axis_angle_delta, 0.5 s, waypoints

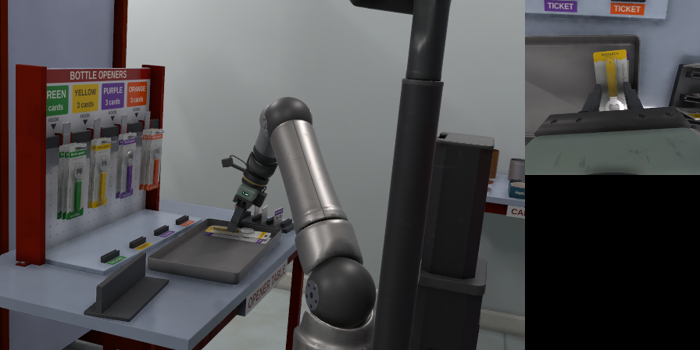R 443 -526 816, 34 5 -94, 15 -99 0, 40. Base. Camera -153 1003 1279, 32 -93 -19, -94 -34 7

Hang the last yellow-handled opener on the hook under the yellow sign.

position: 0.0 0.0 -0.3; rotation: -0.45 -0.25 -0.86 0.1
base: 0.0 0.0 0.0
